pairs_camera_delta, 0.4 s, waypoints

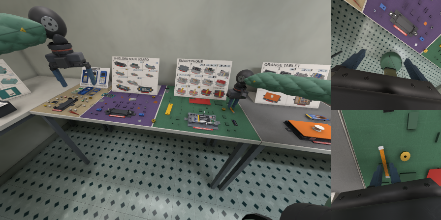R 469 -30 782, 0 79 62, -100 0 0, 21. L -386 -121 494, 0 79 61, 98 -11 14, 110. Base. Camera 487, 0 -79 -62

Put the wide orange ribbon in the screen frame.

R: position x=+1 y=+16 z=-30 rotation rx=+0.0 ry=+0.0 rz=-0.1 | L: position x=+0 y=+0 z=-1 rotation rx=+0.1 ry=+0.0 rz=+0.0 | base forward=+0 left=+0 turn_left=+0.0
